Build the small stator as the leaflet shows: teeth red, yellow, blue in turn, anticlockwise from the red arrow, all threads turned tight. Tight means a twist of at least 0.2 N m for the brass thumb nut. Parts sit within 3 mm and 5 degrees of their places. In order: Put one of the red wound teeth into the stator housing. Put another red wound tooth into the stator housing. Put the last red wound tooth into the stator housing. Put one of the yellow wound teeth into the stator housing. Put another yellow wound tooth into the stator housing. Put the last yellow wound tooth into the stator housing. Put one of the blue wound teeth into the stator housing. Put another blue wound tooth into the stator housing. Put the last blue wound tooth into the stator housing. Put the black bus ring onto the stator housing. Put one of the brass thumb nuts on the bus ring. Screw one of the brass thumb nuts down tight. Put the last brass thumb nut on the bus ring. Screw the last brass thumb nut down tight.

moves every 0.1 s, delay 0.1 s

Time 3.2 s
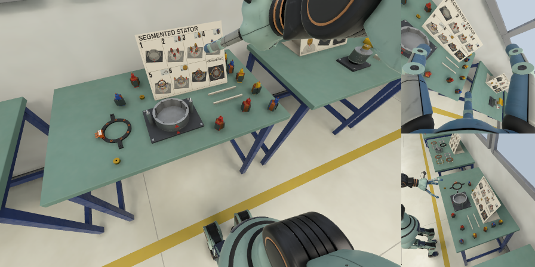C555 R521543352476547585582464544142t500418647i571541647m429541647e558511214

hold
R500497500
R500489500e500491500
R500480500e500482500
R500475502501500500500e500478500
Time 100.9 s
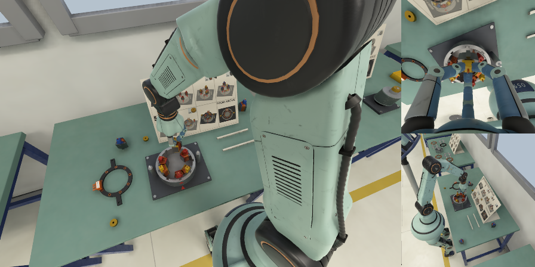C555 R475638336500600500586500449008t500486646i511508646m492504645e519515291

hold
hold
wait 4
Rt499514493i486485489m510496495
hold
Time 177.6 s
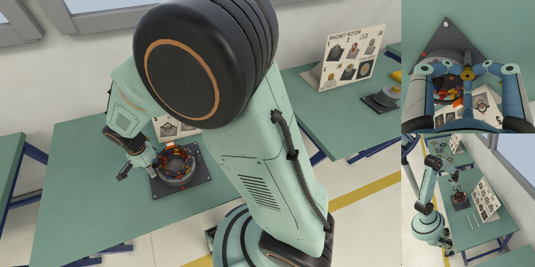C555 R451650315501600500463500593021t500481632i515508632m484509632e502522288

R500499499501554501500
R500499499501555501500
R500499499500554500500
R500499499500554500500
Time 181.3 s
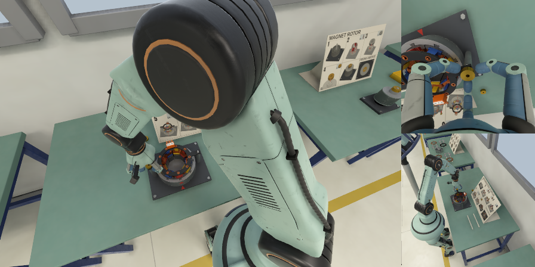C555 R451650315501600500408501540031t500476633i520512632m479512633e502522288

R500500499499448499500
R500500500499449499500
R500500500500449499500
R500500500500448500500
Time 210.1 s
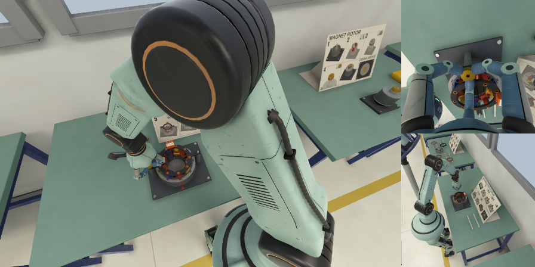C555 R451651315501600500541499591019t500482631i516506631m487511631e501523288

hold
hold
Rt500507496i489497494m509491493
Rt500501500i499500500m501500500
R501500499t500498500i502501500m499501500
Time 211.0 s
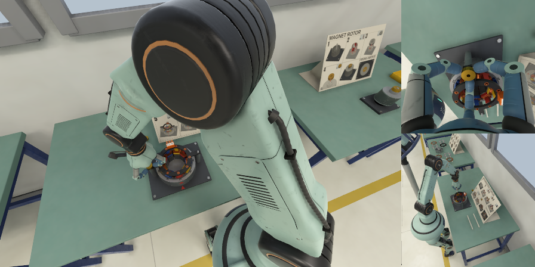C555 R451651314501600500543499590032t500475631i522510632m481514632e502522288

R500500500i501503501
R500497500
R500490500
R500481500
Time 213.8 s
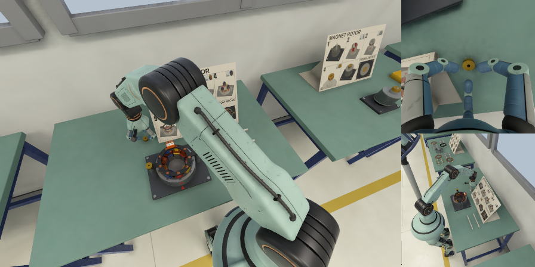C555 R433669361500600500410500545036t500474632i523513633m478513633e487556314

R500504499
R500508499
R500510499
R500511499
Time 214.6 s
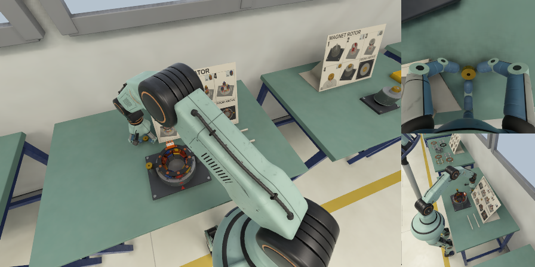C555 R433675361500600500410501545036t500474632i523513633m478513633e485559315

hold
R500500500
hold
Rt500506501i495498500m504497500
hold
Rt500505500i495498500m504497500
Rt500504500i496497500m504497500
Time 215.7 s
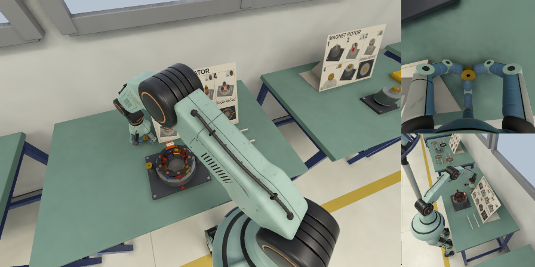C555 R433675361500600500410500545023t500481633i517510634m483509633e485559315

Rt500505496i491495494m508496494
Rt500505497m507496495
R500499500i492496495
R500496500
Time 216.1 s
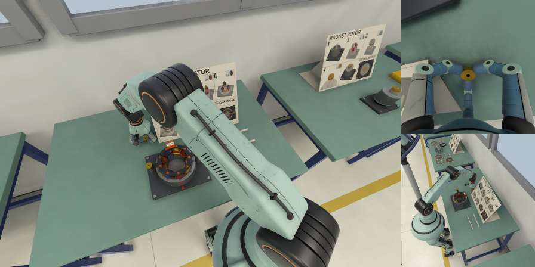C555 R433675360500600500410500545021t500481632i516509632m484509632e485559315

R500489500500499501500
R502475499500498501500
R506462496500494500500
R514454490500484499500
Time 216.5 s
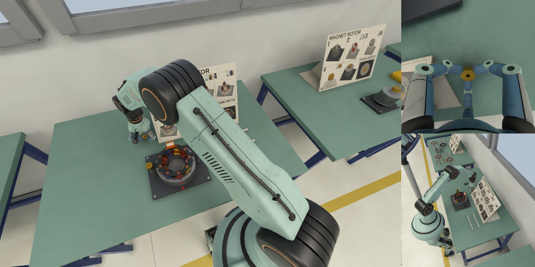C555 R434667360499600500409499542021t500481632i516509632m484509632e489552313

R523451483500473499500
R533454478500463499500
R540461475500455499500t500505497i491495494m508495495
R543476474499452499500t500506496i490494493m509495494
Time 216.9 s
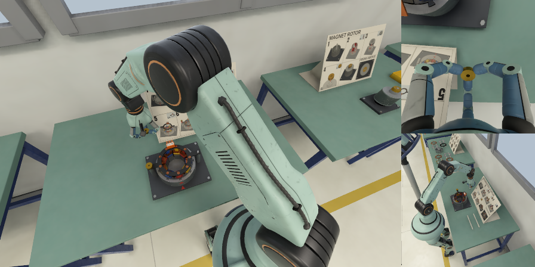C555 R443649354500600501400499507021t500481632i516509632m484509632e497536306

R544490475499451499500
R544498478500452498500m510495494
R545500479500452498500
R546500480499452498500
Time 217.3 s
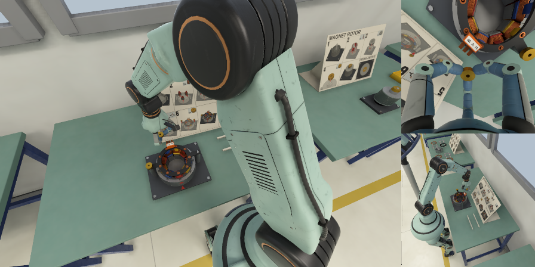C555 R462643343499600501421500438021t500481632i516509632m484508632e510522297

R546500481499452499500
R546500483500452499500
R546500484500453499500
R541500486500458498500
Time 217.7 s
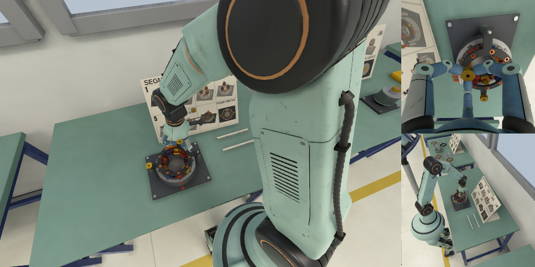C555 R482643335499600501482500402020t500481632i516509632m485508632e521515291

R534501490500465498500
R522501494500477499500
R511502497499488499500
Rt500505497i492495495m507496495
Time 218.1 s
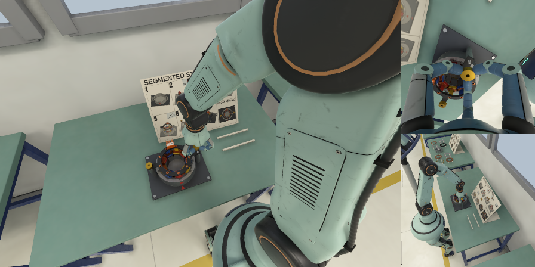C555 R497643330500600501535500406020t500481632i516509632m485508632e529511287

Rt500504498i493496496m506496496
R500500500
hold
hold
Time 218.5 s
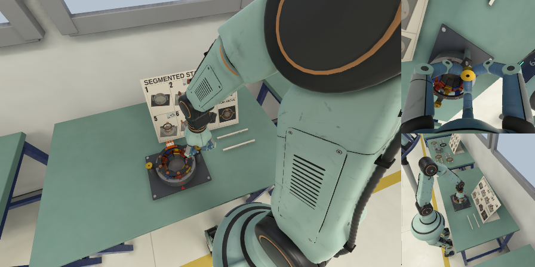C555 R498643330501600500537500407021t500481632i516509632m484508632e529511287

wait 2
R500501500500499500500
R500503500501496500500
R500504501501495500500
R500504501500495500500
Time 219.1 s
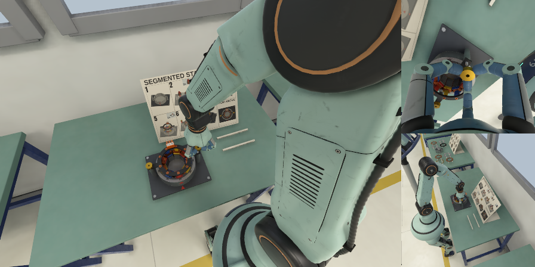C555 R498644330501600500539500408021t500481632i516509632m484508632e528511287

R500504501500495500500
R500505500501494500500
R500505500
R500504500500498500500
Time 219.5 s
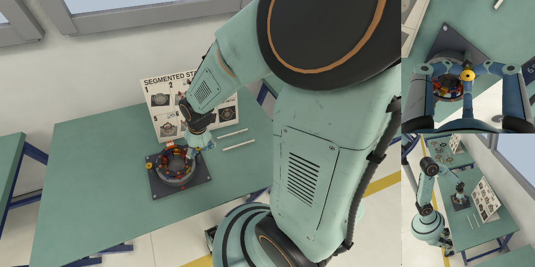C555 R498646330501600501547501412021t500481632i516509632m484508632e527512289

R500504500
R500504500
R500504500
R500504500
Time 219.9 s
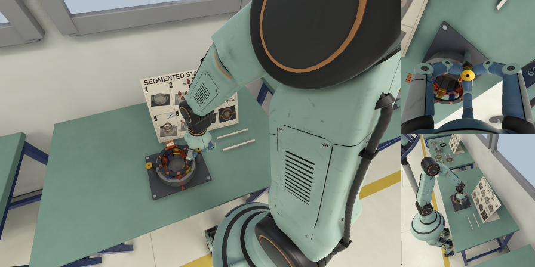C555 R498648330501600501548501412021t500481632i516509632m484508632e526513290

R500504500
R500503500
R500503500
R500500500t500506497i492495495m507496496
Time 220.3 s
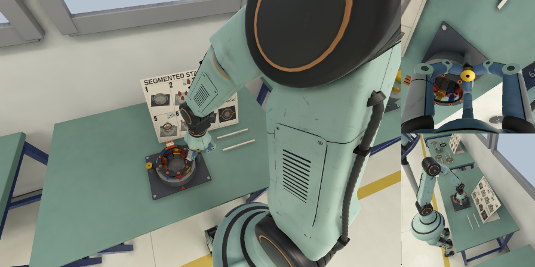C555 R498649331501600501548501412021t500481632i516509632m484508631e526513291

Ri491494495m508495496
hold
hold
hold
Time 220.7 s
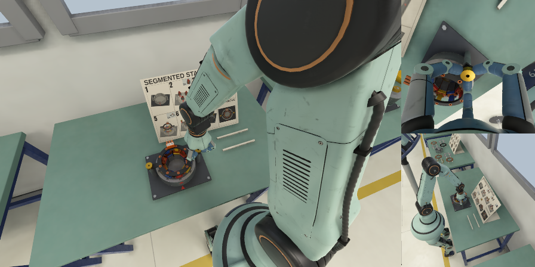C555 R498649331501600501548501412021t500481632i516508632m484508631e526513291

hold
Ri492495495m508496495
R500497500t500504498i494496497m506497497
R500494500
R500490500i494496496
R500487500i493496496
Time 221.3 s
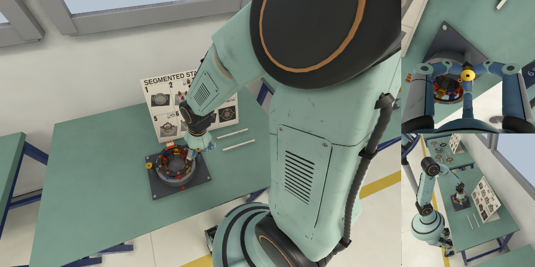C555 R498647330501600501548501412021t500481632i517508632m484508632e527513290

R500488500
R500492500
R500495500
hold
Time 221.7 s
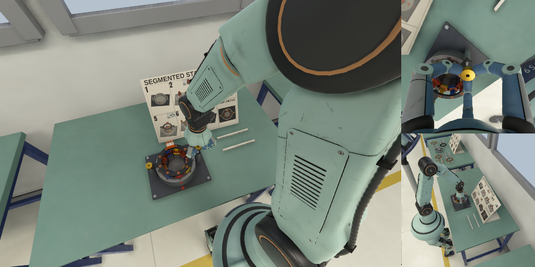C555 R498643330501600501548501412021t500481632i516508632m484508632e529511287

hold
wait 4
R500502500
R499504500
R499505501
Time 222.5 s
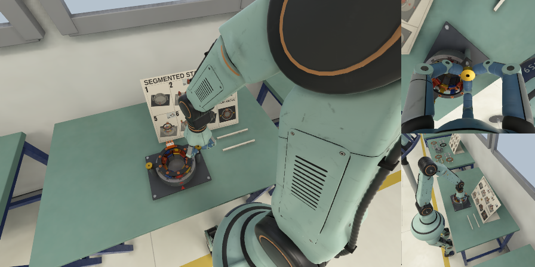C555 R498643331501600501548501412021t500481632i516508632m484508632e529511287

R499505501500501500500
R500505500
R500505500
R500505500
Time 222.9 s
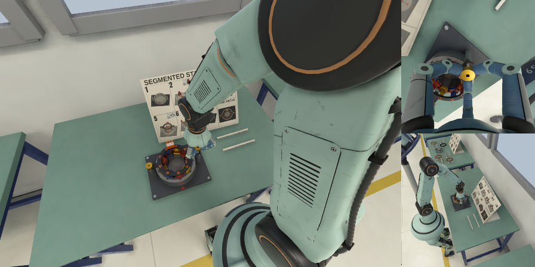C555 R497645331501600501547501412021t500481632i516508632m484508632e528512288

R500505500
R500505500
R500505500
R500505500
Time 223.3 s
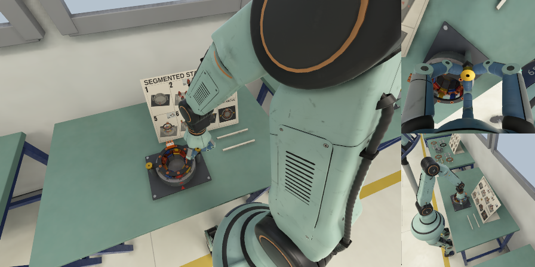C555 R497648331501600501547501412021t500481632i516508632m484508632e526513290

R500504500
R500503500i493496495m505496496
R500503500
R500503500
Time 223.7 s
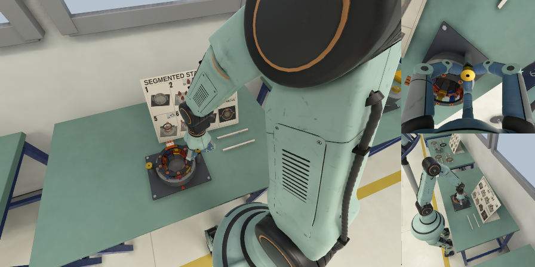C555 R497649331501600501547501412021t500481632i516508632m484508632e526514291

R500502500
R500502500
R500502500
R500502500
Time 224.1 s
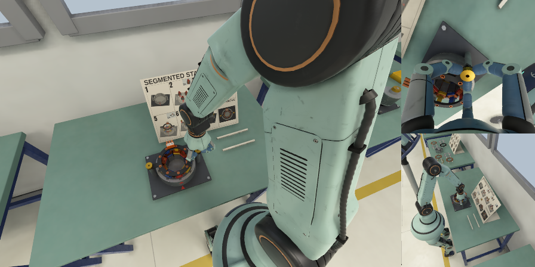C555 R497651331501600501547501412021t500480632i516508631m484507631e525514292

Rt500505498i493495496m507496497
R500500500t500507497i491495495m508495496
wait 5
R500500500500511500500t500506497i493495495m507496496
R500500500500524500500i492494494m508495495
R500501500500537500500i493495495m507496496
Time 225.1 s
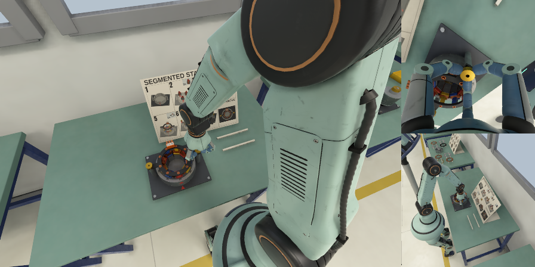C555 R497650331501600501531501405021t500481632i516508632m484508631e525514292

R500501500500547501500t500504498i494496496m506497497
R500500500500550501500t500505497i493496496m507496496
R500500500500551500500t500506497i492495495m508495496
R500501500500552500500t500507496i491495494m509494494
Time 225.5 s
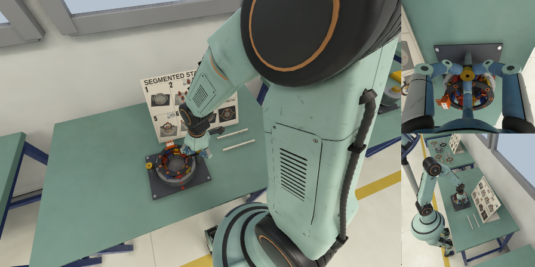C555 R497650331501600501469501405021t500481632i516508632m484508632e525514292

R501500500501553501500
R501500500501552501500m508494495
R501500500500552501500
R501500500500551501500
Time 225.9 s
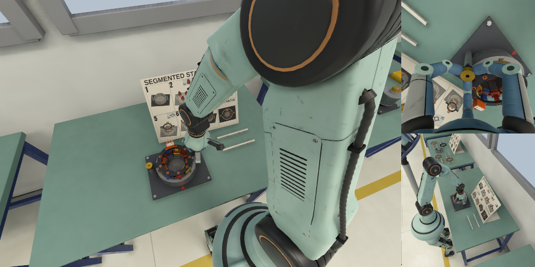C555 R497650331501600501406501465021t500481632i516508631m484508632e525514292

R501500500500552500500
R501500499500553500500
R501500499501552501500
R501500499501552501500
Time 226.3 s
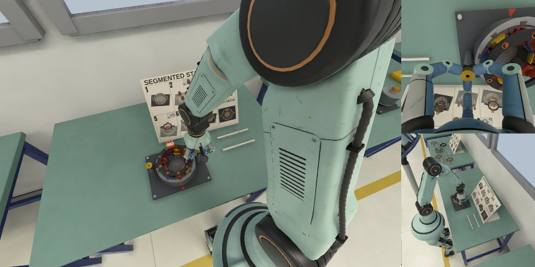C555 R497650331501600501406501533021t500481631i516508631m484508632e525514292

R501500499500552501500
R501500499500552501500
R500500499501551501500
R500500499501553501500
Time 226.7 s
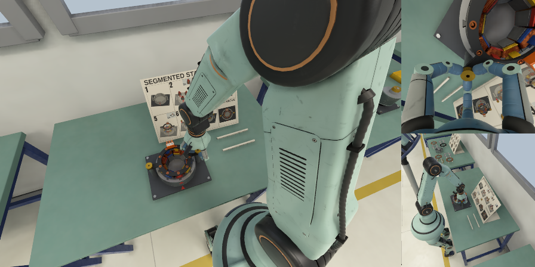C555 R497650331501600501456500590021t500481631i516509631m484508632e525514292

R500500499500552501500
R500500499500552501500t500506497m509494494
R500500499501552501500
R500500499501552500500
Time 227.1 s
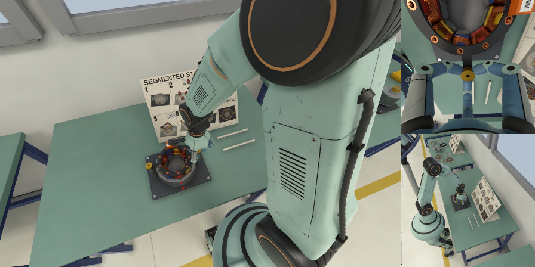C555 R497651331501600501534499594020t500481631i516509631m484508632e525514292

R500500499500552500500
R500500499500552501500
R500500499501552501500
R499500499501552501500
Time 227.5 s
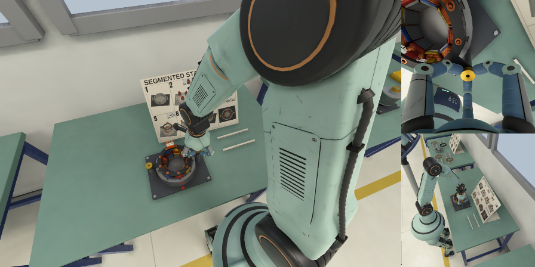C555 R498651331501600500590499543020t500481631i516508632m484508632e525514292

R499500500501552500500
R500500500501552500500
R500500500501550501500
R500500500500542501500
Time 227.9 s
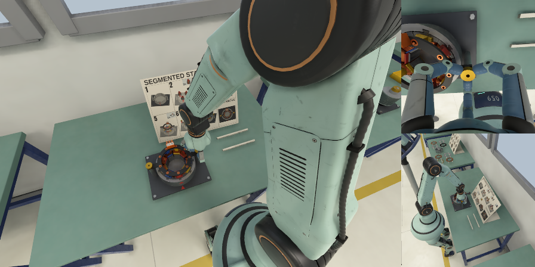C555 R498651331501600501594499467021t500481632i516508632m484508631e525514292

R500500500500530500500
R500500500500515500500
R500500500500505500500t500504498i494496497m505496496
hold
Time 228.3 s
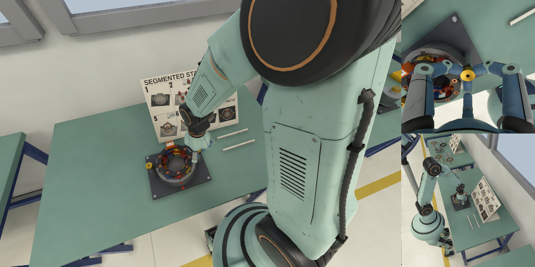C555 R497651331501600500575500434021t500481632i516508632m484508631e525514292

hold
R500500500500499500500t500503498i495497497m504497497
R500500500500496500500t500501499i498499499m502499499
R500500500500487500500t500499500i501500500m499500500
R500500500500476500500t500497500i503501500m498502500
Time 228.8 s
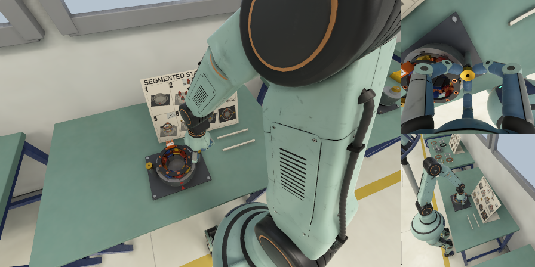C555 R497651331501600501577500436022t500480632i517508632m484508631e525514292

R500500500500464499500t500497500i503501500m497502500
R500500500500454499500
R499500500499449499500i502502500m498502500
R500500500499449499500
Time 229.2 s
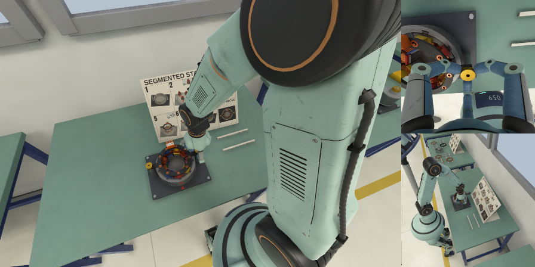C555 R497651331501600501600499492028t500477632i520510632m481510632e525514292

R500500500499449500500t500499501m499502501
R500500500499448500500i500501500m499501501
R500500500500448500500
R500500500500449499500
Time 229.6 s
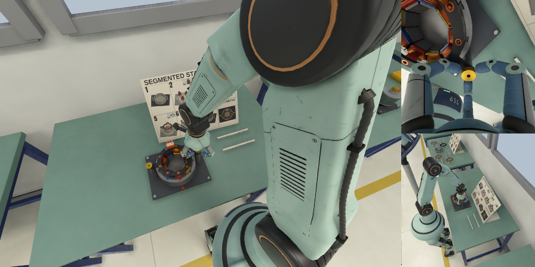C555 R497650331501600500582499558031t500476633i521511632m480511632e525514292

R500500500499448499500
R500500501499448499500
R500500501499448500500
R500500500499448500500
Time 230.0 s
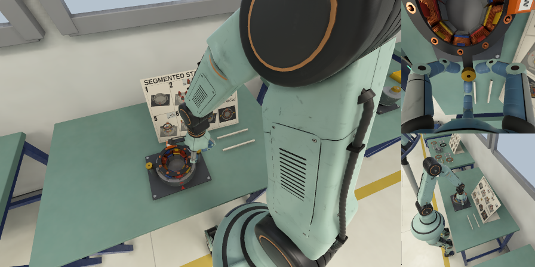C555 R497650331501600501518499598031t500476633i520512632m480512632e525514292

R500500499500448499500
R500500500500448499500
R500500500500448499500
R500500500499448499500
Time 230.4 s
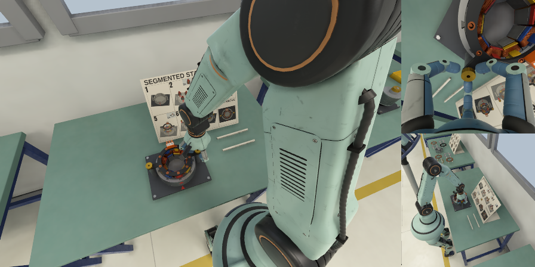C555 R497650331501600501442500582031t500476633i520512632m480512632e525514292

R500500500499448499500
R500500500499448500500
R500500500500449500500
R500500500500449499500
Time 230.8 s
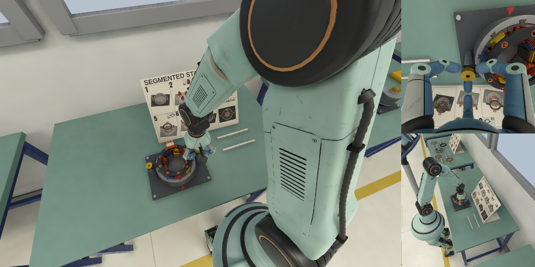C555 R497650331501600500401501517031t500476633i520512632m480512632e525514292

R500500500500449499500
R500500500499448499500
R500500500499448499500
R500500500500448499500
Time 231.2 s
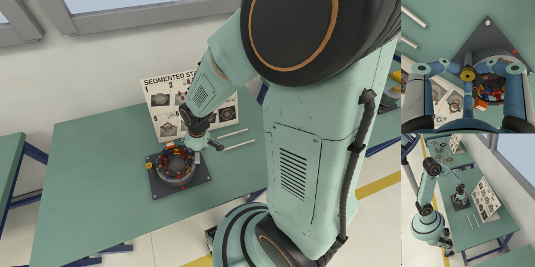C555 R497650331501600501418501443031t500476633i520512632m480512632e525514292

R500500500500449500500
R500500500499448499500
R500500500500448499500
R500500500500450500500
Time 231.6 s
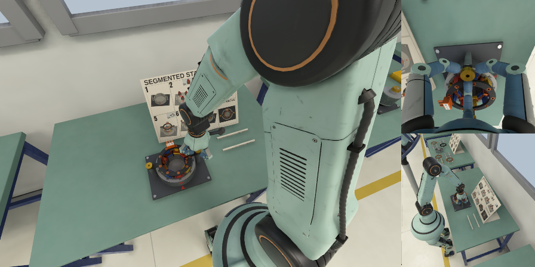C555 R497650331501600500483501402031t500476633i520512632m480512632e525514292

R500500500499459500500
R500500500500470499500
R500500500500484500500
R500500500500495500500
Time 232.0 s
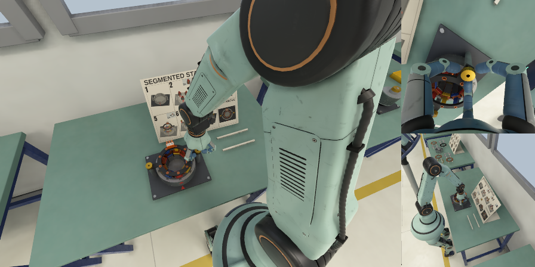C555 R497650331501600501543500410031t500476633i520512632m480512632e525514292

hold
hold
R500500500500501500500t500506500i496498500m504498500
R500500500500504500500
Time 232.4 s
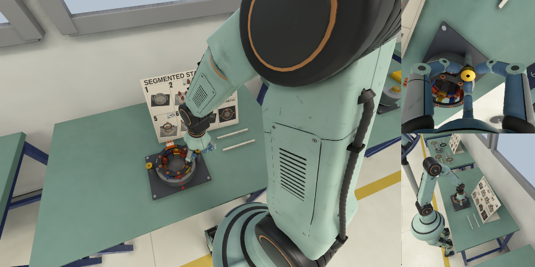C555 R497650331501600501547500412031t500476633i520512632m480512632e525514292

R500500500500513500500m504498500
R500500500500523500500t500499500i496498500m504498500
R500500499500536501500t500500499i498499499m502499499
R500500499501546501500t500505496i493496495m507496495
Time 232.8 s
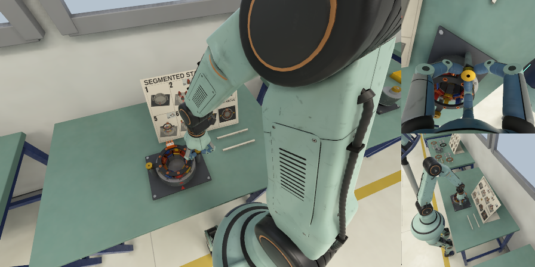C555 R497650331501600501529500404024t500480633i517510633m483510633e525514292

R500500500501551500500t500510494i489494492m510493492
R500500501500552500500t500511494i488494492m512492491
R500499500500552501500t500509495m511492492
R500499500501552501500
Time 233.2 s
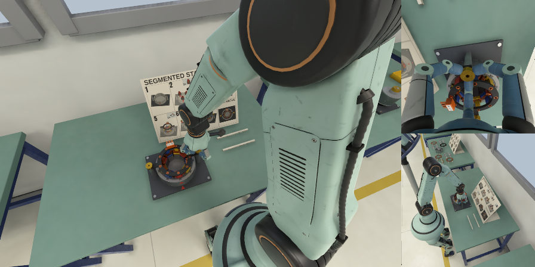C555 R497651331501600501457501410020t500481632i516509631m485510632e525514292

R500499500501552501500
R500499500500552501500m510491492
R501499500500551501500
R501499500500551500500
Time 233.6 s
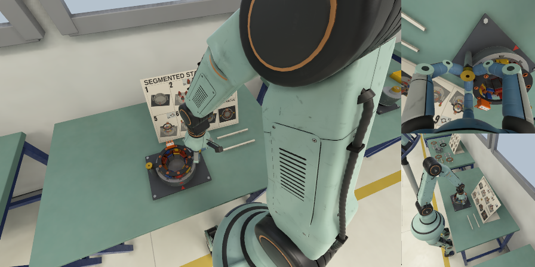C555 R497651331501600501406501467020t500481632i515509631m485510632e525514292

R500499500501552500500
R500499499501552501500
R501499499501552501500
R501499500500551501500
